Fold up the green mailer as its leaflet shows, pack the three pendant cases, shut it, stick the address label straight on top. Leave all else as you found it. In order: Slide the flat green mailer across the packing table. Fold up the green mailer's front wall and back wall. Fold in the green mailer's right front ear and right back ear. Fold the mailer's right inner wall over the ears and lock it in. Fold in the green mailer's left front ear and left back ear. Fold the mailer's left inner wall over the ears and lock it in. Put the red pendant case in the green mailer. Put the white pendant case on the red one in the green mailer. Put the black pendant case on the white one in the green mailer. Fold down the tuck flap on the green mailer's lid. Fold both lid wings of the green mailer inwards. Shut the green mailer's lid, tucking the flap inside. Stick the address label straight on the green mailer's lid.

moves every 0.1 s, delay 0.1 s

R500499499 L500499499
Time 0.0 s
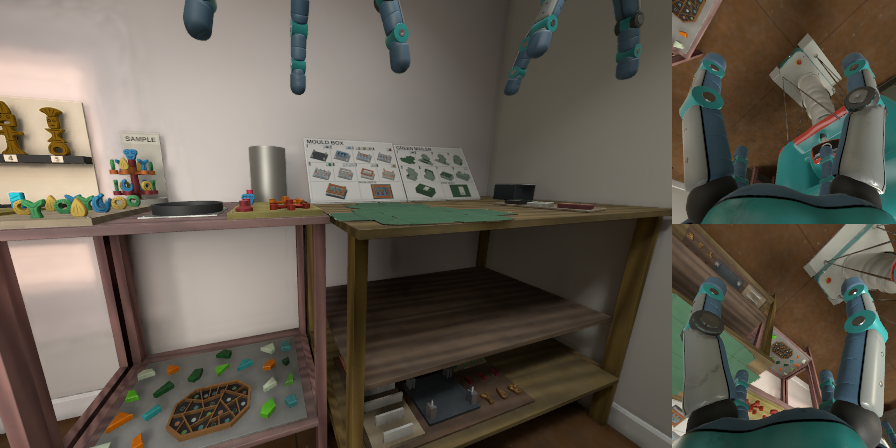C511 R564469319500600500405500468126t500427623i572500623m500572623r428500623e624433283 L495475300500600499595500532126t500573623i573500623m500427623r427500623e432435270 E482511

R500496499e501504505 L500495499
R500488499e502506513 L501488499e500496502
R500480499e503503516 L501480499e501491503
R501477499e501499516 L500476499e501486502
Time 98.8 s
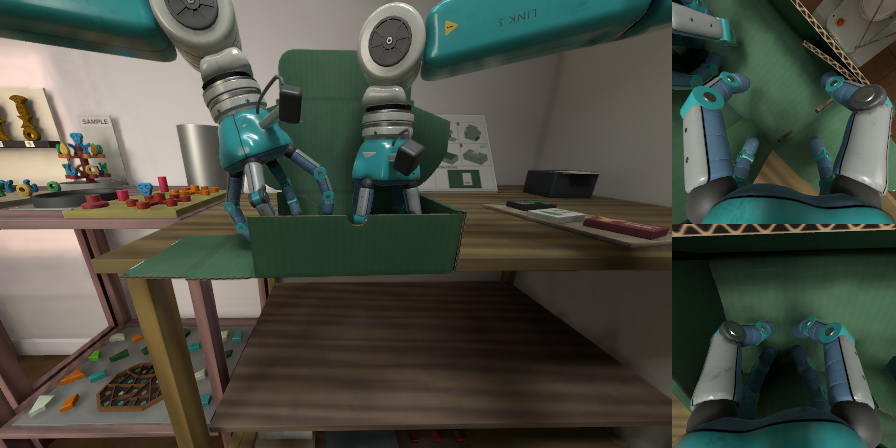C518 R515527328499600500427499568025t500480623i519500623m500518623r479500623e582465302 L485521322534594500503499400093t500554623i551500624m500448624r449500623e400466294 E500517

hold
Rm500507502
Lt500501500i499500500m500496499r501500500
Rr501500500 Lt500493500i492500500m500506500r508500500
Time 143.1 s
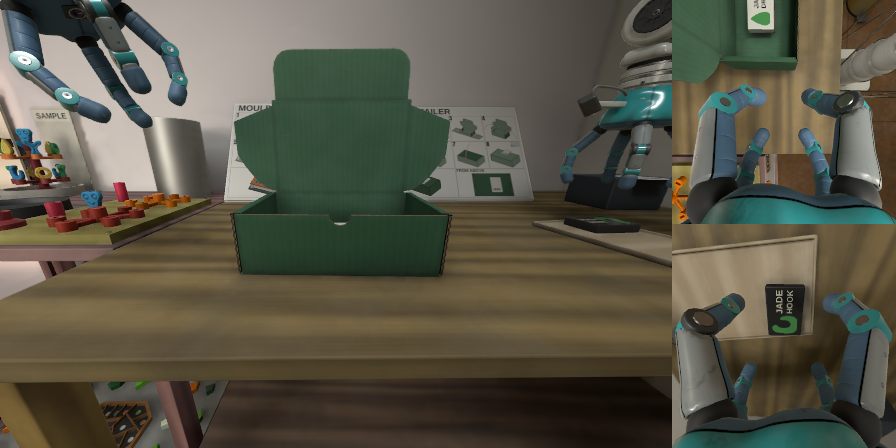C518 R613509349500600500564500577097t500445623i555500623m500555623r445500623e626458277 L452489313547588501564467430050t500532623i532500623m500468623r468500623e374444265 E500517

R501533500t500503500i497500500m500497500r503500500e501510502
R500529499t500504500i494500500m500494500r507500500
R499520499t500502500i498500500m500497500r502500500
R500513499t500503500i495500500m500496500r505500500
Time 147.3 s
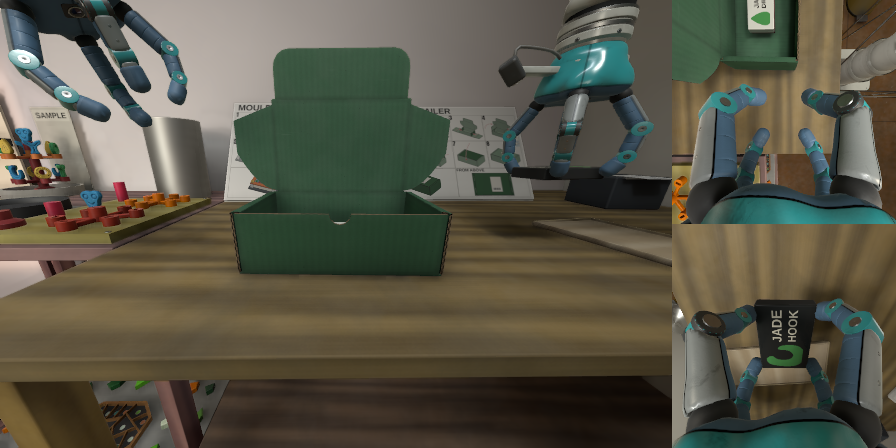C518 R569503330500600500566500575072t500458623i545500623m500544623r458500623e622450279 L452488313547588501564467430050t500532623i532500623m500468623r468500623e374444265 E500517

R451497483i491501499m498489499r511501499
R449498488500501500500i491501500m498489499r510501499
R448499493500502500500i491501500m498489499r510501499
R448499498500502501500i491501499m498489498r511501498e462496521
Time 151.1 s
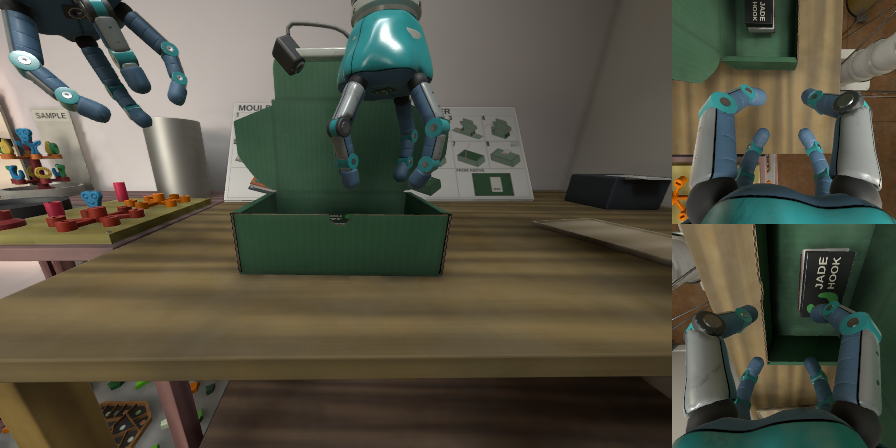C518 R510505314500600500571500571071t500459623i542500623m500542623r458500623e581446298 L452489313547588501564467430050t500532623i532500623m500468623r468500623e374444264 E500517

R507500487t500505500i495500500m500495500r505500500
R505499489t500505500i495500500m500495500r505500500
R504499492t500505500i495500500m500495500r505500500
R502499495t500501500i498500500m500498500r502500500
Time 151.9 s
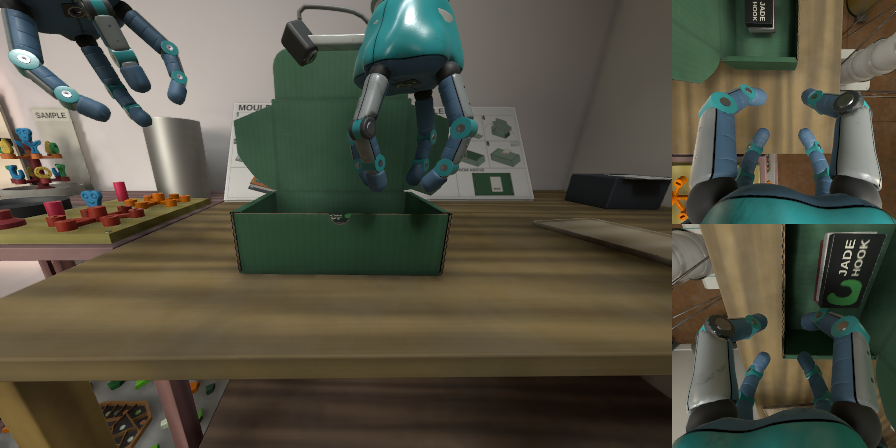C518 R514505308500600500571500571048t500469623i531500623m500530623r469500623e585445296 L452488313547588501564467430050t500532623i532500623m500468623r468500623e374444264 E500517

R500501500t500505499i492500498m500492498r507500498 L495491507500500495500m500501500
R500503500t500502501i498500501m500498501r502500501 L489483515500500491500
R500506499t500504501i497500501m500497501r503500501 L484475523498499487500r501500500e496503497
R500508499t500505499i493500499m500493499r507500499 L484470527496497485500
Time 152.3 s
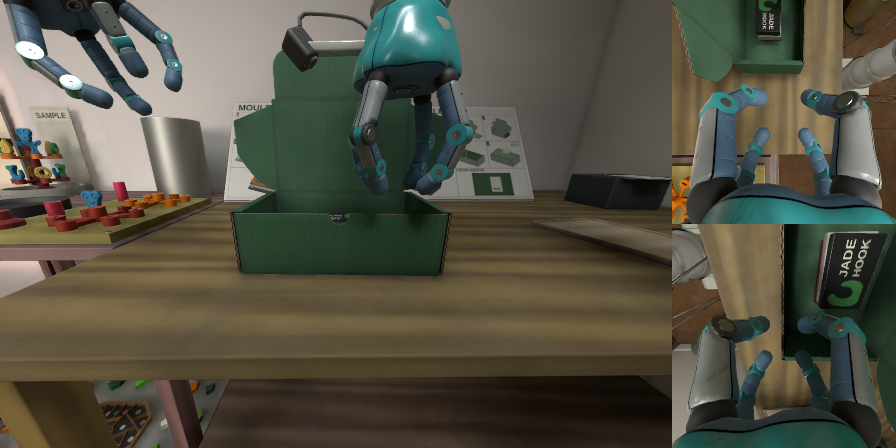C518 R514506308500600500571500571041t500472623i527500623m500527623r473500623e585445296 L449483318555584501560461431048t500531623i531500623m500469623r469500623e372446264 E500517

R500508499t500517493i476500489m500476489r524500489 L491474524493493487500
R499509500t500505500i496500500m500496500r504500500 L498481519489490490500
R500512499i501500503m500501503r499500503 L503487514487489493500
R500515499t500498503i505500505m500505505r495500505 L506490511486488495500t500499500m500501500
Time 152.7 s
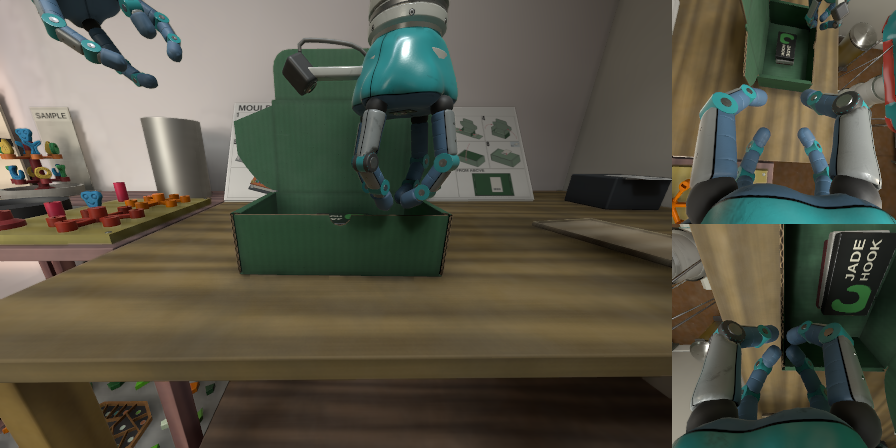C518 R514510308500600500571500571015t500484620i513500618m500513618r487500618e585447297 L446474327568573499558444441048t500531623i531500623m500469623r469500623e374447266 E500517

R500513499t500504498i494500498m500494498r506500498 L509492508486488496500t500494498i491500497m500509497r509500497
R500509499t500515493i479500489m500479489r521500489 L509493507486489497500t500498500i498500500m500502500r502500500
R500504499t500503501i497500501m500497501r503500501 L509493506485489498500t500493498i490500497m500511497r510500497
Ri503500504m500502504r493500504 L510494505485488498500t500501501i502500501m500498501r498500501
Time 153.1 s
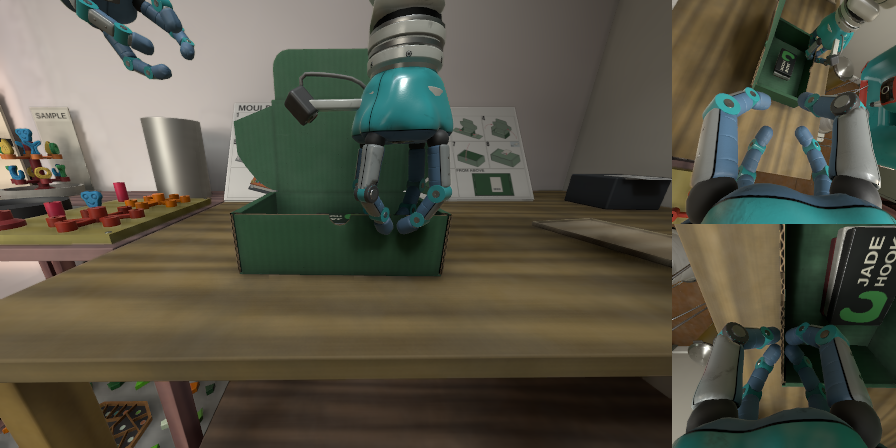C518 R514516308500600500571500571011t500486620i511500619m500511619r488500620e584451298 L449471332574568496562430465040t500527622i526500622m500474622r474500622e377447270 E500517

R500499499t500499500i497500499m500497499r504500498 L511495505485488498500t500502501i503500501m500497501r497500501
Rt500518489i475500482m500475482r527500482 L511496505485489498500t500501501i502500501m500498501r498500501
Rt500528478i463500465m500463464r539500465 L511496505486489498500t500500501i501500501m500499501r499500501
Rm500466466r535500466 L511496505486488499500t500499500e508495505
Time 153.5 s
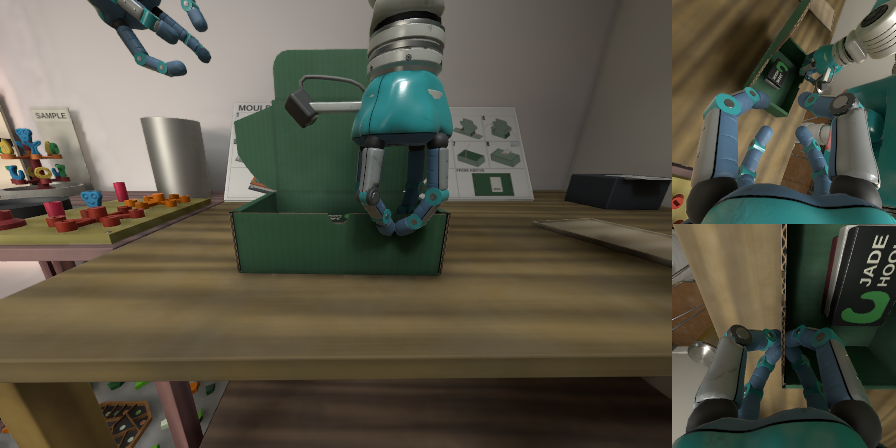C518 R514517308500600500571500571003t500491619i508500619m500507620r491500620e584451299 L454469335577564493564423497040t500527623i527500623m500474623r473500623e381446274 E500517

L511496504485488499500e509494505
Ri467500467 L511495504485489498500
R501498499500499500500 L511496504485489498500
R501499500500498500500 L511496505485489499500i499500500m500501500r501500500
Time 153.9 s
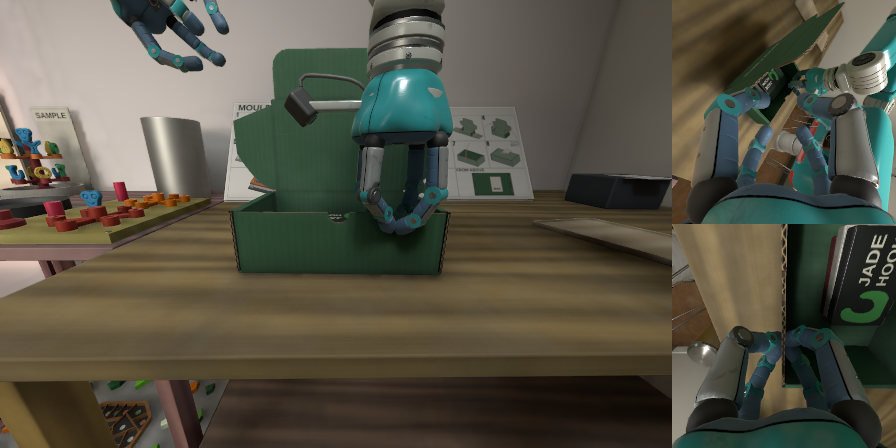C518 R514516308500600500571500571001t500493619i507500619m500507620r491500620e584451298 L459468337580560493560424526040t500526623i527500623m500473623r473500623e384444276 E500517

R501501500 L511495504485489499500t500494498i492500497m500509497r508500497
R501502500 L511495504485488498500t500498500i498500500m500502500r502500500
R500501499 L511496505485488498500t500494498i491500497m500510497r509500497
L510496505485489499500t500502501i502500501m500497501r498500501
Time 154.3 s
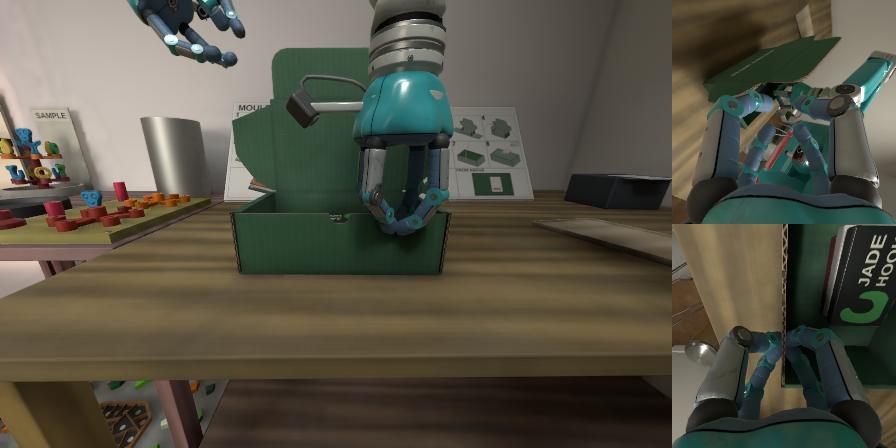C518 R514517309500600501570499572001t500493619i507500619m500507620r491500620e585451299 L464466340582556493551432552032t500523622i523500622m500478622r477500622e387443279 E500517

L511496505486489499500m500497501
L511496504486489499500
L508496503489491499500
L505497502492494499500
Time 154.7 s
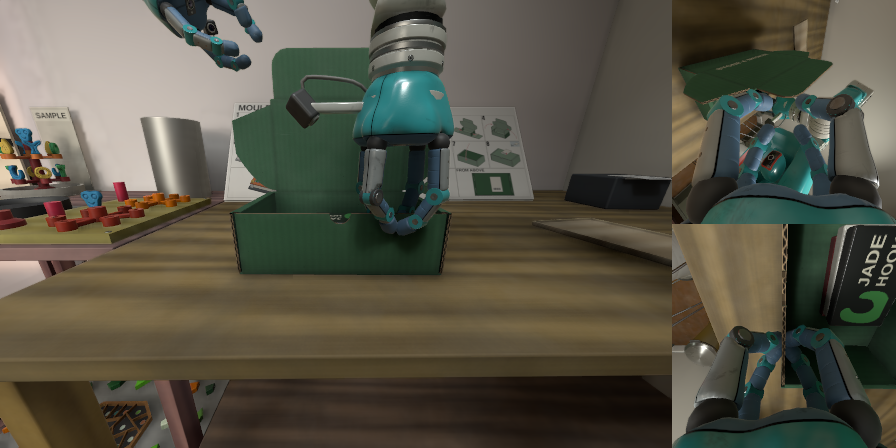C518 R514517309500600501570499572001t500493619i507500619m500507620r491500620e585451299 L468465342584554495541443571035t500524623i524500623m500476623r476500623e391442281 E500517

L503498501496497499500
hold
hold
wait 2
L504501498501500500500t500499500m500501500
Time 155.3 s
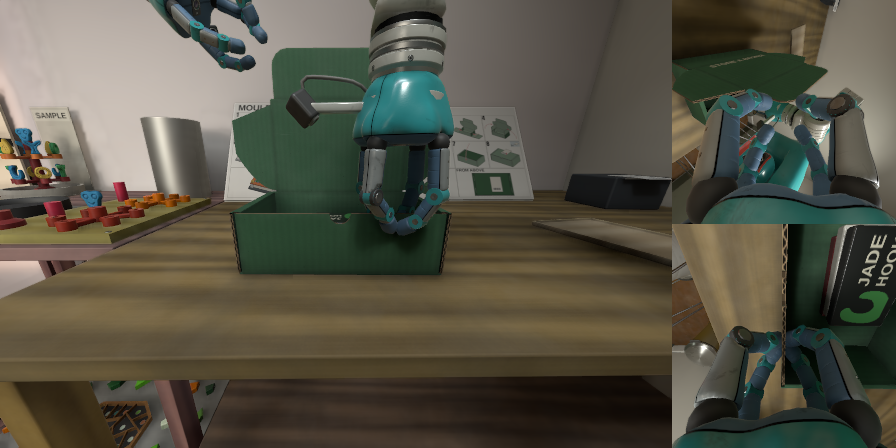C518 R514517309500600501570499572001t500493619i507500619m500507620r491500620e585451299 L470465343585552496536448578036t500525623i525500623m500476623r475500623e391442281 E500517

L508504497502500500500t500494498i492500498m500509497r508500498e502496500
L513506497503501500500t500497500i497500500m500503500r503500500e503498501
L516507497503501500500t500493497i490500496m500510496r510500496
L517509497503501500500t500483492i477500488m500523488r523500488
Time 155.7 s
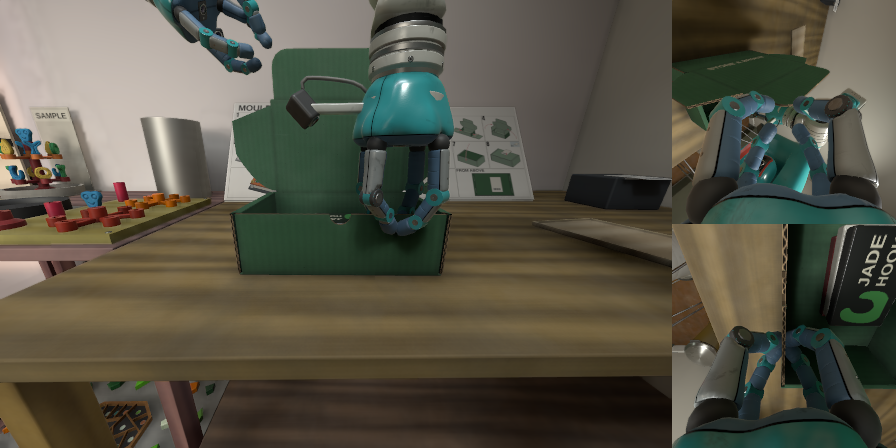C518 R514517309500600501570499572001t500493619i508500619m500507620r491500620e585451299 L473467342585553497536446576027t500521622i521500622m500481622r479500622e392442281 E500517

L516508497504501500500t500498499i497500499m500503499r503500499
L513506497t500491496i487500494m500514493r513500494
L510504497502500500500t500486491i480500487m500521485r520500486
L508504498t500484490i481500488
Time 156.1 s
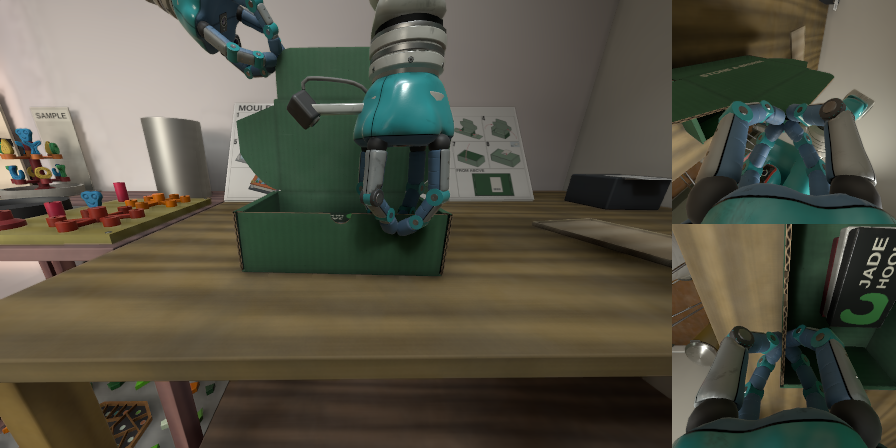C518 R514517309500600501570499571001t500493618i508500619m500507620r491500620e585451299 L479470342585553498537443573008t500512619i508500616m500491618r491500617e394443283 E500517

R499502498 Lm500521484r521500484
Lt500488492i481500487m500522483r522500483
Lt500487491i480500486m500522482r523500482
L505503496503501500500i479500485m500523481r523500481
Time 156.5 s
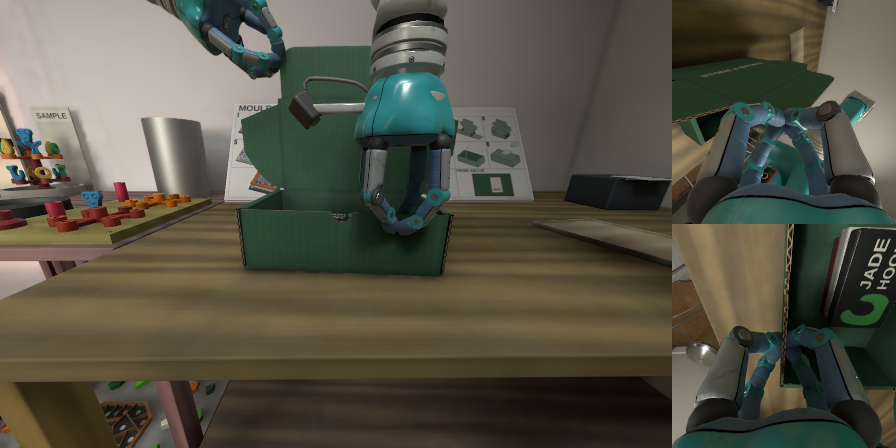C518 R515517309500600501571499570001t500493618i508500619m500507620r491500620e585451299 L480470342585552499536442573001t500507617i506500615m500493617r492500617e394443283 E500517

L504503494508501500500t500486490i478500484m500524480r524500480
L504503492513502501500t500486489i478500483m500525479r525500479
L504503491517502501500t500485489i477500482m500525478r526500478
L505503491518501500500t500484487i476500480m500526476r526500476
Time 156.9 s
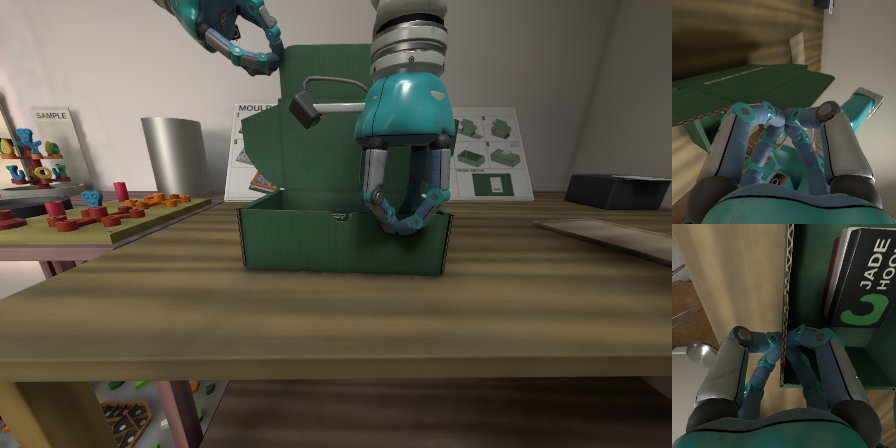C518 R515517309500600501571499570001t500493618i508500619m500507620r491500620e585451299 L480471340585552506537432563001t500507617i506500615m500493617r493500618e391442281 E500517

L504504491518501500500
L504504491518502501500t500483486i475500479m500528474r527500474
L503505491519502501500t500482486i474500478m500528473r528500474
L503505491519502501500e491499491
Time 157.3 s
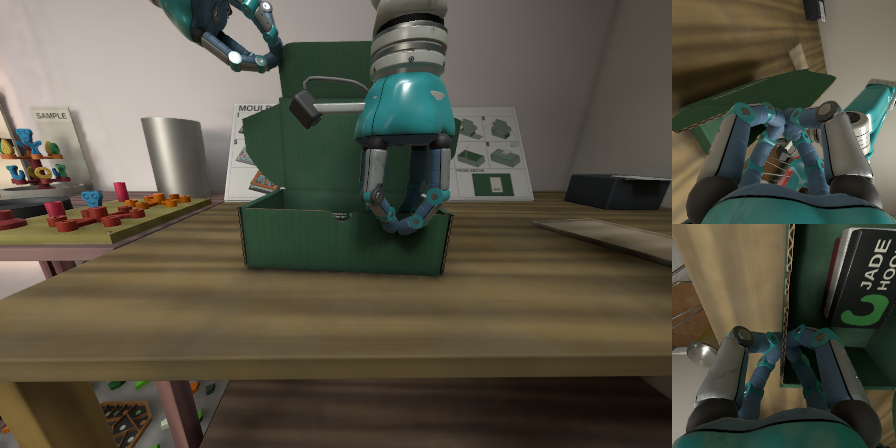C518 R515517309500600501571499570001t500493618i508500619m500507620r491500620e585451299 L480471337585549519538418543001t500508617i506500615m500493618r493500618e385442276 E500517

L503506491519502501500e492499492
L504506491519502501500
L503507491519502501500
L503508492518502501500
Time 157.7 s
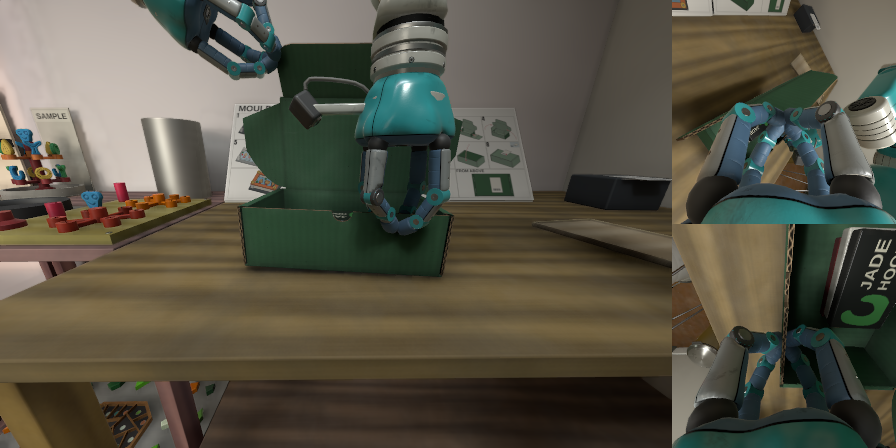C518 R515517309500600501571499570001t500493618i508500619m500507620r491500620e585451299 L480473334585543531539410518001t500508617i506500616m500493618r493500618e381442272 E500517

L503508493518502501500
L503508493519501502500
L503508493519501502500
L504508494519501501500
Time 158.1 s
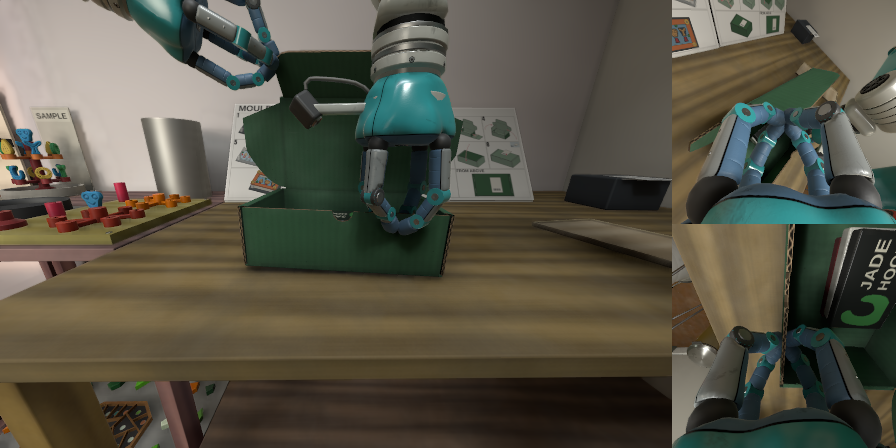C518 R515517309500600501571499570001t500493618i508500619m500507620r491500620e585451299 L480476331585535541541409493001t500508617i506500616m500493618r493500618e378443269 E500517

L503509495518501501500
L503509495518501502500
L503509495518501502500
L504509495519501502500
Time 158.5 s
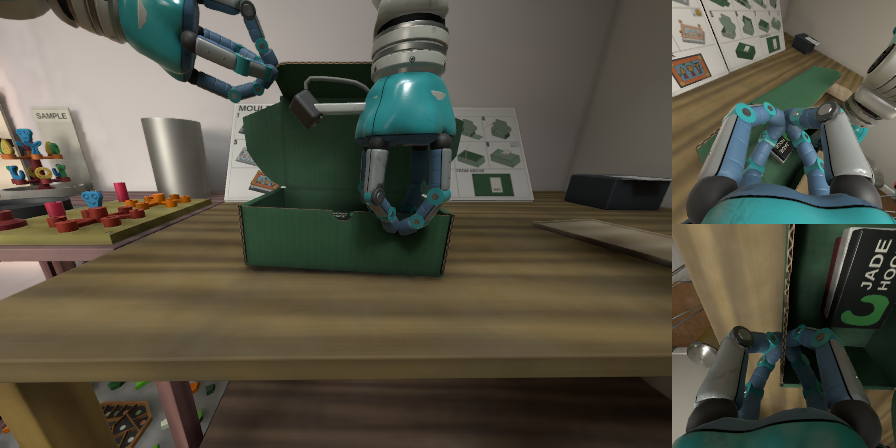C518 R515517309500600501571499570001t500493618i508500619m500507620r491500620e585451299 L480479330584524548542415469000t500508617i505500616m500495616r493500618e377441268 E500517

L504510496519501501500
L504510497518501501500
L503510498518501502500
L503510499518500502500
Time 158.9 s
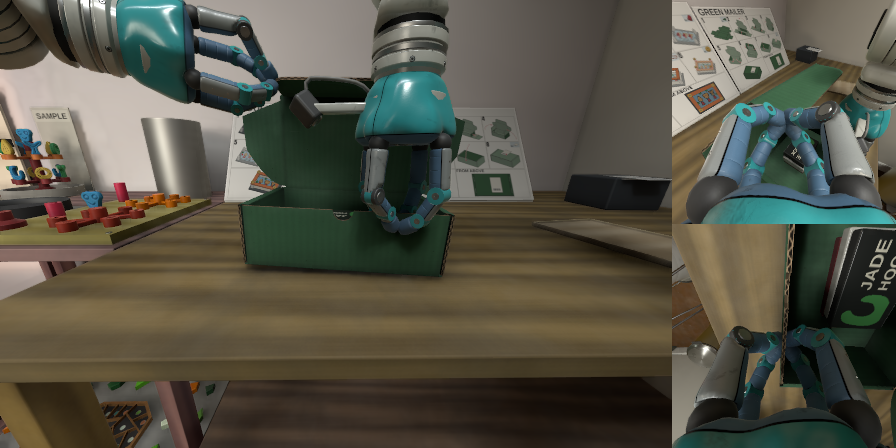C518 R515517309500600501571499570001t500493618i508500619m500507620r491500620e585451299 L480482329584511553543427447000t500508617i505500616m500495616r493500618e379442269 E500517

L504510500518500501500
L504509500518500501500
L504509500518500502500
L504509501519500502500
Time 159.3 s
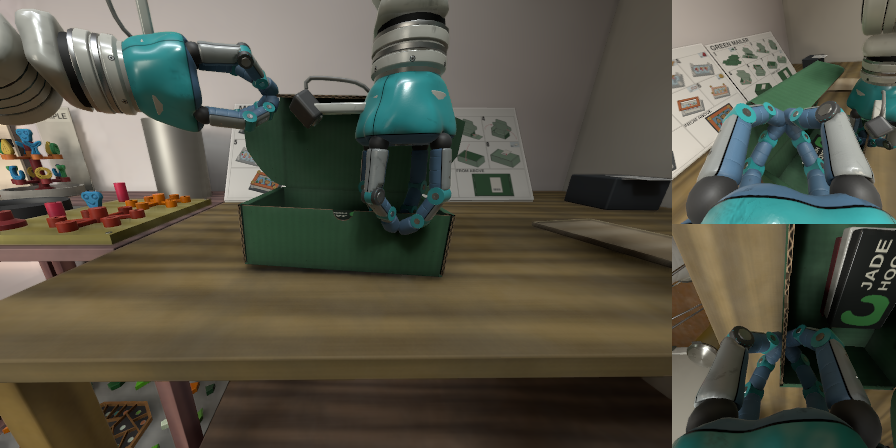C518 R515517309500600501571499570001t500493618i508500619m500507620r491500620e585451298 L480485329584498555545445430000t500508617i505500616m500495616r493500618e380446273 E500517

L504510501519500501500
L504509502518500501500
L504509503518500502500
L505508503518500502500e510514513
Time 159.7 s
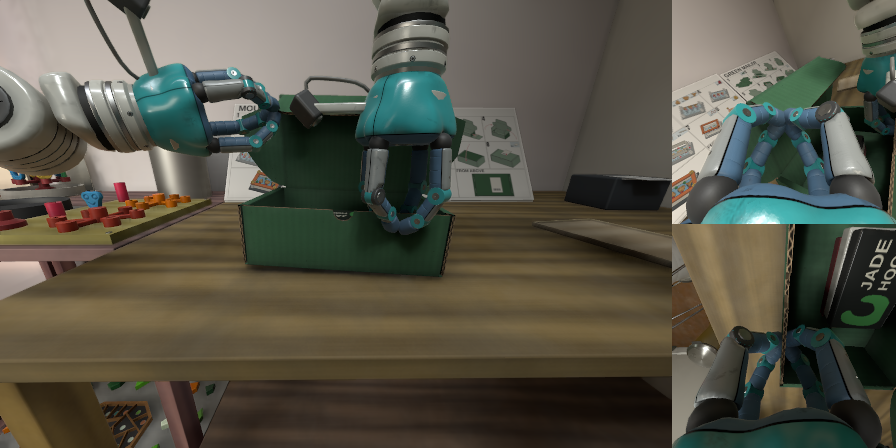C518 R515517309500600501571499570001t500493618i508500619m500507620r491500620e585451298 L480488330584486553546464419000t500508617i505500616m500495616r493500618e381453278 E500517

L505508504518500501500e512514514
L505508504518500501500
L505508504518499501500
L505506503514499501500
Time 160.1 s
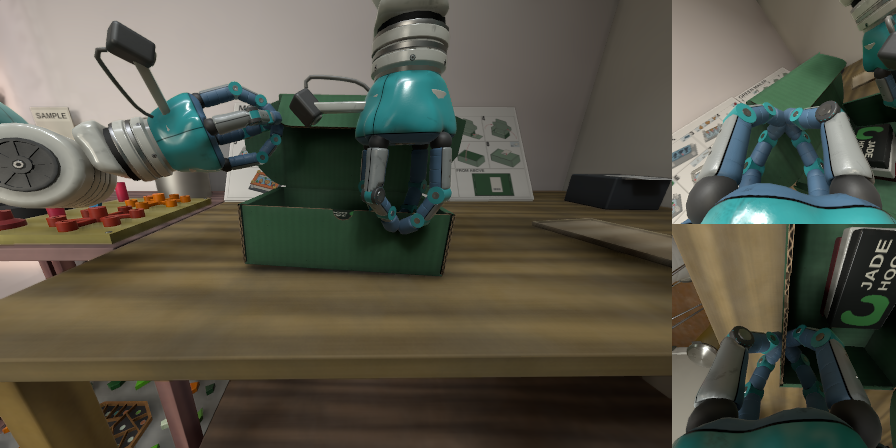C518 R515516309500600501571499570001t500493618i508500619m500507620r491500620e585451298 L480491332583474549547487413000t500507617i505500616m500495616r493500618e384459283 E500517

L505504502510500501500
L505502501
hold
hold
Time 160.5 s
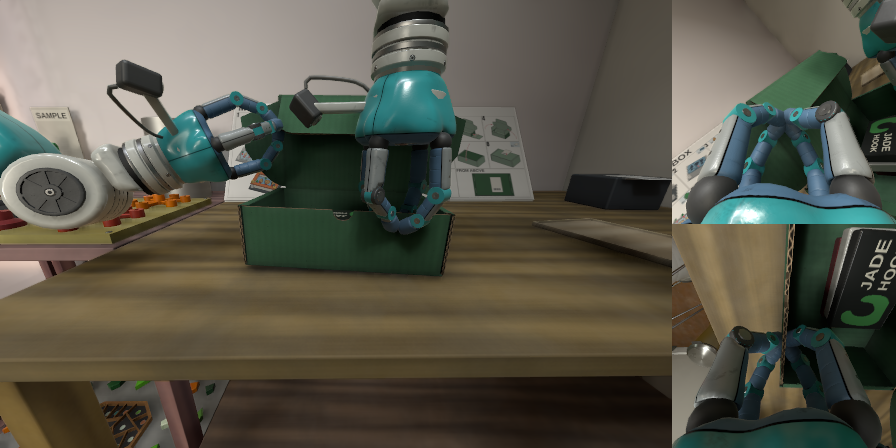C518 R515516309500600501571499570001t500493618i508500619m500507620r491500620e585451298 L480493333583467545548501412000t500507617i505500616m500495616r493500618e386463285 E500517

L505499498496500501500
L505497496491501501500
L505495495487501501500
L505493494483501500500e497484494
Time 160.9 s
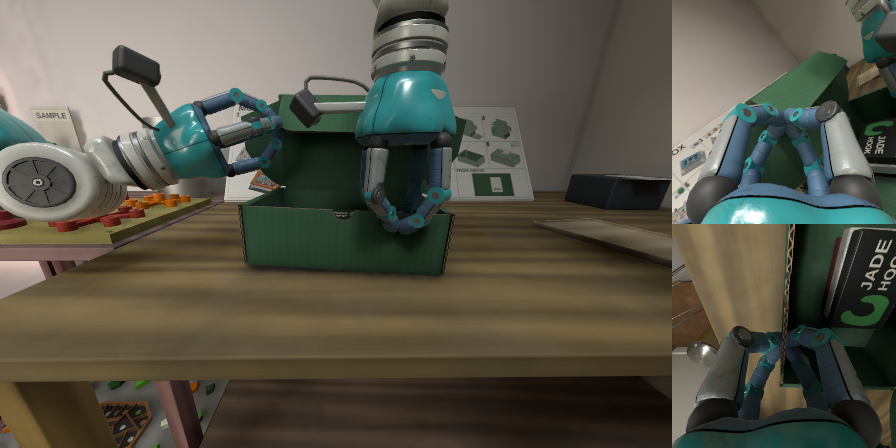C518 R515516309500600501571499570001t500493618i508500619m500507620r491500620e585451298 L480492332583471547548494412000t500507617i505500616m500495616r493500618e385462284 E500517

L505493494481502500500
L504492494481502500500
L504492494481501500500
L504492495482501500500
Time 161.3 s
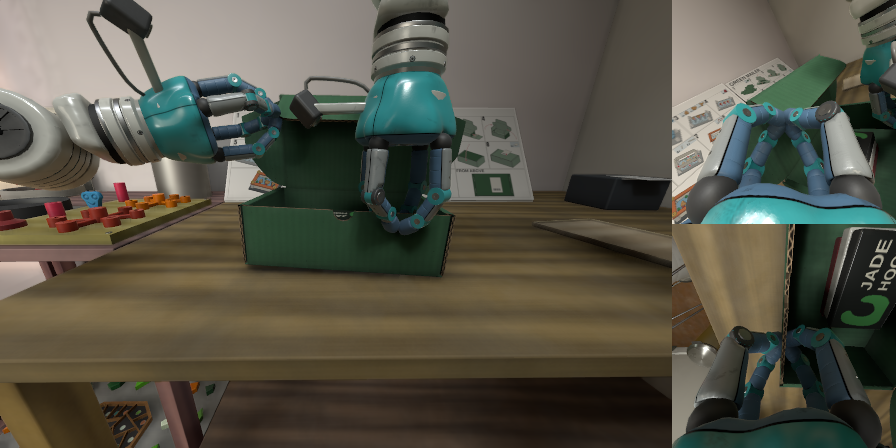C518 R515517309500600501571499570001t500493618i508500619m500507620r490500620e585451298 L480489330583483552546470417000t500507617i505500616m500495616r493500618e383455280 E500517

L504491496481501500500
L504491497481501500500e499482491
L504491497481501500500
Rt500521482m500467466r535500466 L504491497481501500500
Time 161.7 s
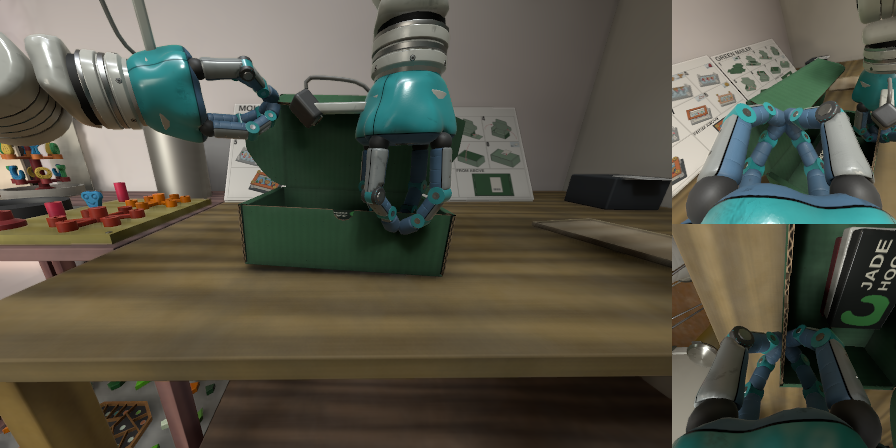C518 R515516309500600501571499570001t500493618i508500619m500507620r490500620e585451298 L480486329584495555545450426000t500507617i505500616m500495616r493500618e381449275 E500517

Rt500514490i475500479m500475478r527500478 L503490498481501500500
Rt500499500i495500496m500496495r507500495 L503490499481501500500t500484487i477500480m500524478r526500475
Rt500487504i512500503m500513502r490500502 L503491500482501499500t500489492i483500488m500518486r520500484
Rt500485504i516500504m500516503r486500503 L503491500484501499500t500491494i486500491m500515489r517500487
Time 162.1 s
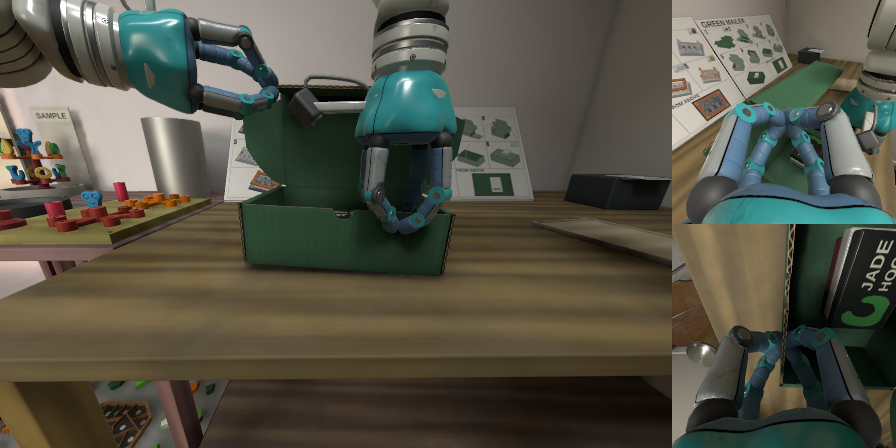C518 R515517309500600501571499571003t500491619i508500619m500508619r490500620e585451298 L480482329584510553544429444000t500508617i505500616m500495616r493500618e379443271 E500517

Rt500485504i517500505m500518505r485500504 L502492501486500500500t500496497i492500495m500509494r511500492
R500497499t500494502i509500503m500508503r491500503 L500493501489500500500t500506503i505500503m500495502r497500501
R500486499t500499501i502500501m500502501r498500501 L500495500492500500500t500516506i517500507m500483506r484500505
R501475500500500501500t500502500 L498497499494500500500t500516505i518500506m500483505r483500505
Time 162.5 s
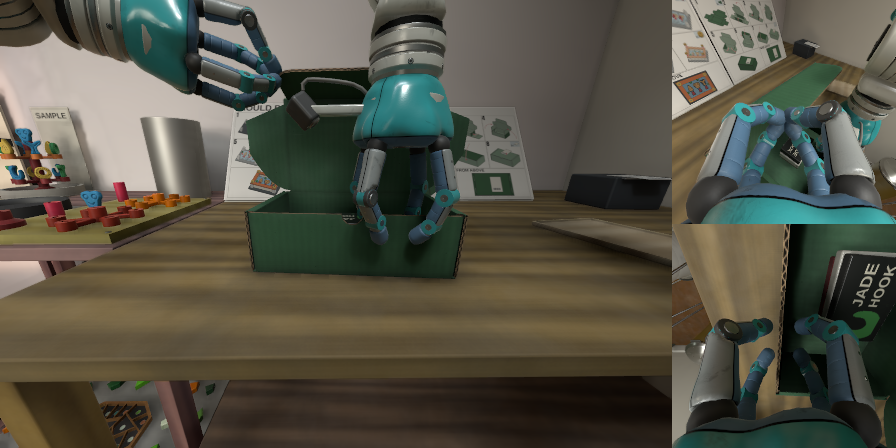C518 R514517309500600500570500572034t500476624i524500624m500524624r476500624e585451299 L481480329585519550543419459006t500511619i508500617m500491618r492500618e378442269 E500517

R507468502500501505500 L491495494i514500504
R513467504501502509500 L483494490m500493502
R512477504502502508500 L483495491501500500500t500504501i506500501m500494501r494500501
R509489503501502506500 L485498495502501500500t500503500e485514488
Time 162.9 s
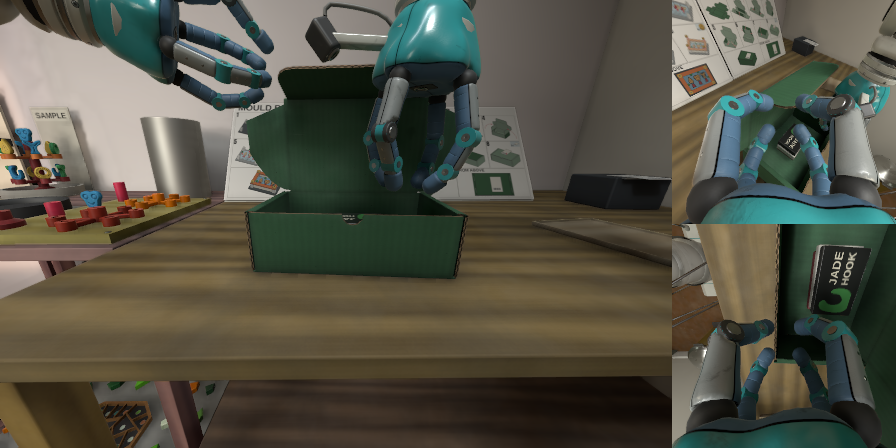C518 R518504310491600501571505571032t500478623i523500624m500523623r477500624e591447296 L476479327585521549542418462035t500525623i524500623m500476623r476500623e374443265 E500517

R507496503501502506500 L487499497502501499500e485520491
R507497503501501506500 L487499498502501499500t500501500r498500500e484525491
R508496502501501505500 L488499497502501499500m500499500e483531492
R508496501500501505500 L487499497502501500500
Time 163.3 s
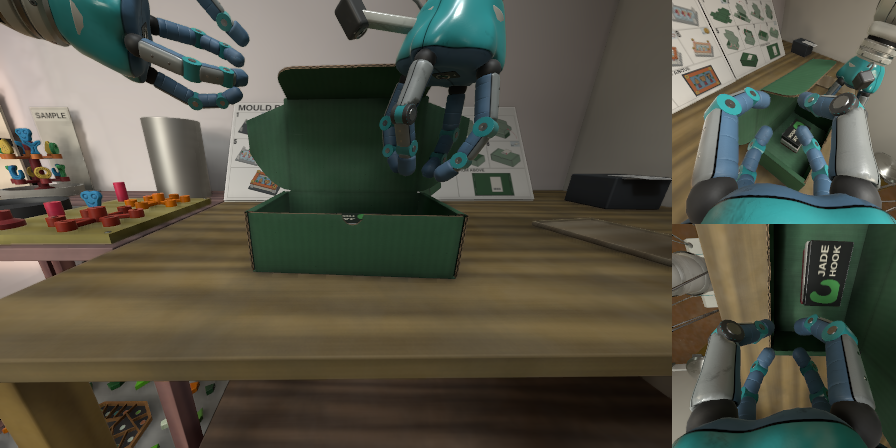C518 R521502312483598503571511569032t500478623i523500624m500523623r477500624e599447293 L470478326586519548541419459041t500527623i527500623m500473623r473500623e368451260 E500517

R508496502500502506500t500498500i501500500m500501500r499500500 L487501501504501500500
R510496503501502507500 L487503507506502499500
R511495504502502508500 L487505509507503498500
R511495504501502508500m500501500e520503488 L487505510507503498500e498544497
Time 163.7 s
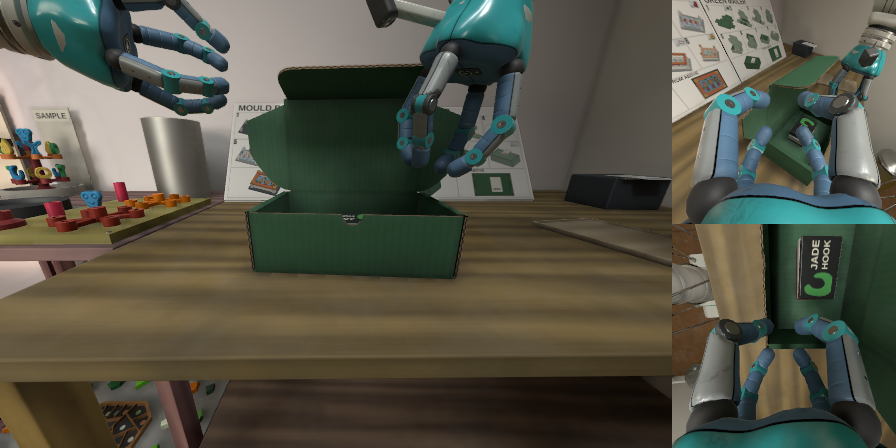C518 R524500313473596504572517568034t500476623i523500624m500523623r476500624e606449290 L465480327587516547540421453042t500528623i527500623m500472623r472500623e362469257 E500517

R513495505501503510500 L486508513508505499500e502545501
R518493506502504514500 L484513519510508499500e509560504
R522492508502504517500t500498500i502500500m500502500r498500500 L484519523509510499500
R523491509502504517500 L488522524505513500500
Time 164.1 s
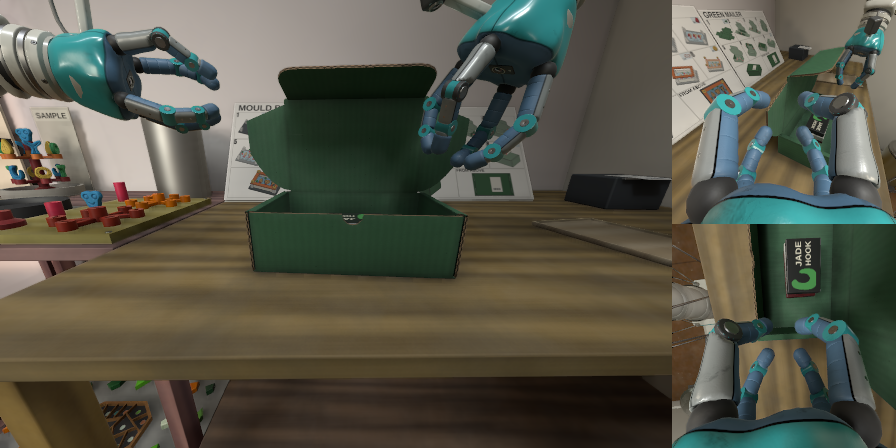C518 R531498316457590508571528564035t500476623i524500624m500524623r476500624e618452284 L458485334591509540533427440042t500528623i527500623m500472623r472500623e363491258 E500517

R523492508502505517500 L495521520502514501500
R523492508502505517500 L499515514501511501500
R523492508502504517500t500498500i502500500m500502500r498500500 L500509507500506501500
R523491508503504517500 L500503502500503501500
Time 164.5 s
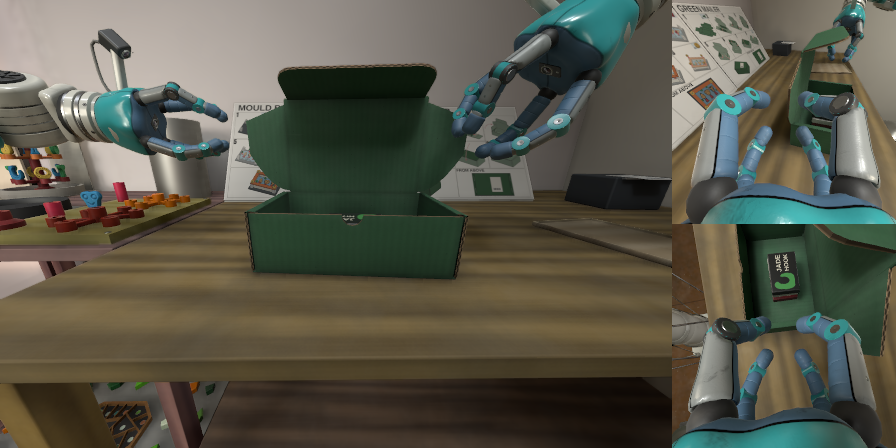C518 R539495320438578513567543561038t500474623i525500624m500526623r474500624e631458272 L456493341597508524523429433042t500527623i527500623m500472623r472500623e372506265 E500517

R520492509503504517500
R517493511502503518500
R512496513503503518500
R506498516504502518500
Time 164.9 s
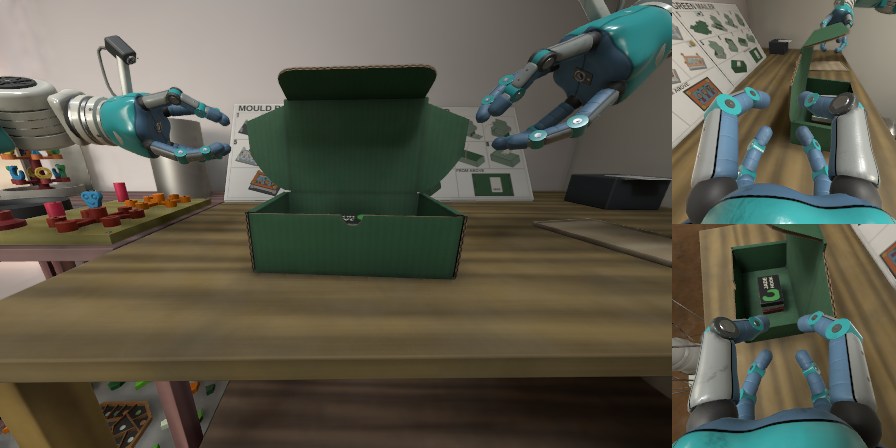C518 R548491326419555520555559559042t500472623i527500624m500527623r473500624e639463262 L456494341597509522521429432042t500527623i527500623m500472623r472500623e374506267 E500517

R500500518505501517500
R497502519505500517500
R496502519505500518500e496532510
R496502520505500518500
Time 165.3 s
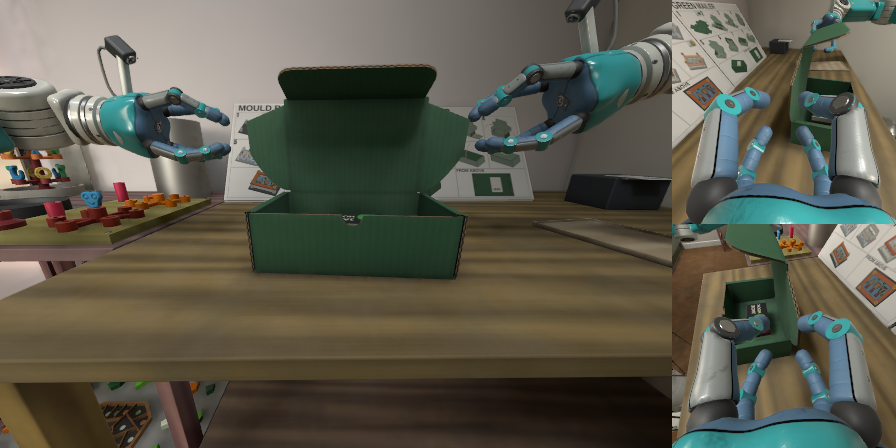C518 R548491333409535524542566562042t500472623i527500624m500527623r473500624e640474262 L456494341597509522522429433042t500527623i527500623m500472623r472500623e374506267 E500517

R496501518505500516500
R497501513504500512500
R498500507502500507500
R499499502501500503500
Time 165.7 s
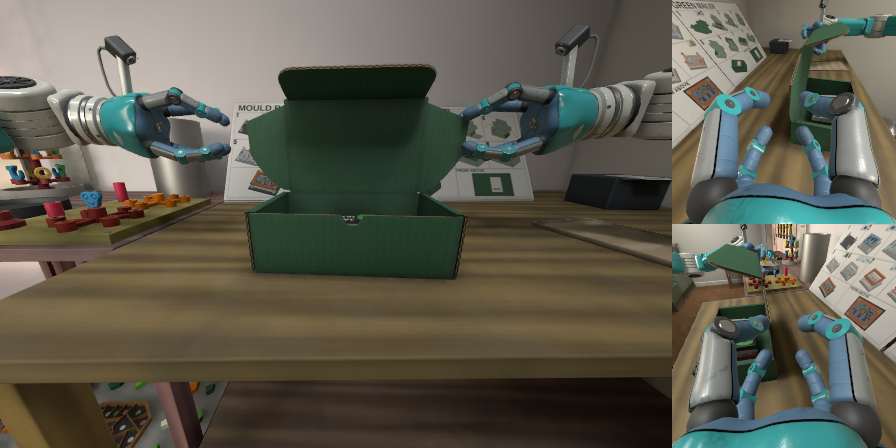C518 R547492341404512525526570566042t500472623i527500624m500527623r473500624e637488266 L456494341597509522522429433042t500527623i527500623m500472623r472500623e374506267 E500517

hold
hold
R503499496500502500500t500501500m500499500r501500500 L505499500t500499500m500501500r501500500
R506499492500503500500t500505500i496500500m500496500r504500500 L512499501500501500500t500497500i497500500m500504500r504500500
